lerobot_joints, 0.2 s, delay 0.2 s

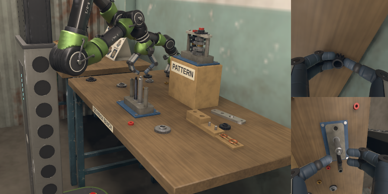R joints -24 -28 144 -13 -85 -158, 293 -148 168, -11 0 -99, -99 0 11, 28, tips 0 -24 130, 12 22 130, -12 22 131. L joints 4 38 36 -12 -34 -161, 726 280 1, 1 -1 -100, 96 26 0, 15, tips 0 16 128, 12 -16 130, -12 -17 131. Torso joints 739. Base. Camera -309 -1370 529, 43 84 -32, 89 -45 3
{"right_j1.pos": -23.9, "right_j2.pos": -28.0, "right_j3.pos": 144.0, "right_j4.pos": -13.1, "right_j5.pos": -84.8, "right_j6.pos": -158.5, "right_grip.pos": 23, "right_thumb_x.pos": 0.0, "right_thumb_y.pos": -23.6, "right_thumb_z.pos": 129.7, "right_index_x.pos": 11.5, "right_index_y.pos": 22.3, "right_index_z.pos": 130.5, "right_middle_x.pos": -11.5, "right_middle_y.pos": 21.7, "right_middle_z.pos": 130.5, "left_j1.pos": 4.1, "left_j2.pos": 37.6, "left_j3.pos": 36.0, "left_j4.pos": -12.1, "left_j5.pos": -34.4, "left_j6.pos": -161.0, "left_grip.pos": 12, "left_thumb_x.pos": 0.0, "left_thumb_y.pos": 15.9, "left_thumb_z.pos": 127.8, "left_index_x.pos": 11.5, "left_index_y.pos": -16.4, "left_index_z.pos": 130.3, "left_middle_x.pos": -11.5, "left_middle_y.pos": -16.8, "left_middle_z.pos": 130.6, "t1.pos": 739.3, "forward.pos": 0.0, "left.pos": 0.0, "turn_left.pos": 0.0}

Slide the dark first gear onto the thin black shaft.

{"right_j1.pos": -22.9, "right_j2.pos": -28.2, "right_j3.pos": 144.0, "right_j4.pos": -13.9, "right_j5.pos": -84.9, "right_j6.pos": -157.1, "right_grip.pos": 19, "right_thumb_x.pos": 0.0, "right_thumb_y.pos": -19.6, "right_thumb_z.pos": 129.7, "right_index_x.pos": 11.5, "right_index_y.pos": 18.3, "right_index_z.pos": 130.5, "right_middle_x.pos": -11.5, "right_middle_y.pos": 17.7, "right_middle_z.pos": 130.5, "left_j1.pos": 3.9, "left_j2.pos": 35.8, "left_j3.pos": 40.4, "left_j4.pos": -11.7, "left_j5.pos": -36.9, "left_j6.pos": -161.5, "left_grip.pos": 0, "left_thumb_x.pos": 0.0, "left_thumb_y.pos": 7.6, "left_thumb_z.pos": 124.1, "left_index_x.pos": 11.5, "left_index_y.pos": -8.2, "left_index_z.pos": 126.4, "left_middle_x.pos": -11.5, "left_middle_y.pos": -7.8, "left_middle_z.pos": 126.5, "t1.pos": 739.2, "forward.pos": -0.1, "left.pos": 0.0, "turn_left.pos": 0.0}
